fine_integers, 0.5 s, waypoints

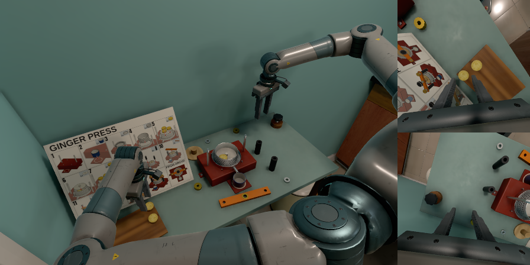R 615 -221 145, 0 0 -100, -5 100 0, 50. L 570 429 54, 0 0 -100, -77 63 0, 49. Base. Camera 52 491 841, 62 -39 -68, -56 -83 -4
61493,-22075,14535,807,-31385,37,4998,57008,42927,5390,13452,-28390,22,4910,0,0,0

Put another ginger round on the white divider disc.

61480,-22059,14541,807,-31385,39,4998,56942,42740,2707,13450,-28388,24,4910,3,-15,-3
